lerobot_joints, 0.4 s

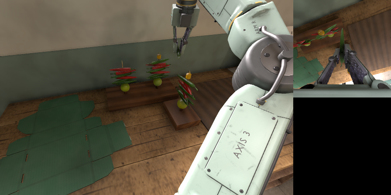R joints 39 121 -80 60 -69 106 23, 816 -31 1136, 12 1 -99, 9 -100 0, 12. Torso joints 619. Base. Camera 240 12 1358, 75 11 -65, 15 -99 0
{"j1.pos": 38.9, "j2.pos": 121.3, "j3.pos": -80.5, "j4.pos": 60.3, "j5.pos": -68.5, "j6.pos": 106.0, "j7.pos": 22.8, "grip.pos": 10, "t1.pos": 619.2, "forward.pos": 0.0, "left.pos": 0.0, "turn_left.pos": 0.0}

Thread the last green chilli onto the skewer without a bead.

{"j1.pos": 27.3, "j2.pos": 123.7, "j3.pos": -83.7, "j4.pos": 62.2, "j5.pos": -68.4, "j6.pos": 106.8, "j7.pos": 65.5, "grip.pos": 8, "t1.pos": 618.4, "forward.pos": 0.1, "left.pos": -0.1, "turn_left.pos": 0.0}
